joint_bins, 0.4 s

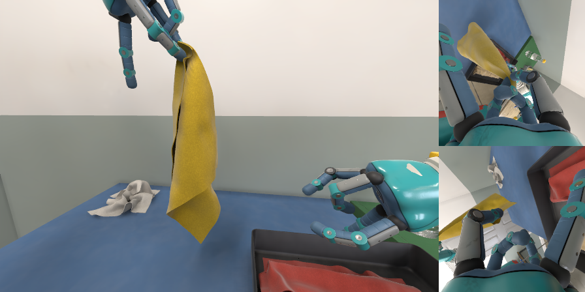R joints 66 72 -86 128 46 -7 -92, 405 -109 178, 32 83 -45, -88 10 -46, 44, tips 0 -28 123, 98 0 106, 0 30 123, 17 0 79. L joints 120 71 -92 118 -66 45 68, 434 94 402, 34 -54 -77, 93 5 37, 0, tips 0 6 121, 98 0 107, 0 -7 122, 17 0 79. Torso joints 467. Base. Head 6 12. Camera 169 9 315, 97 10 -20, 10 -99 0

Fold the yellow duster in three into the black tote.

95 122 165 134 113 107 142 91 128 128 128 128 128 128 128 128 128 128 128 128 151 124 105 132 119 120 162 0 128 128 128 128 128 128 128 128 128 128 128 128 128 128 128 128 128 128
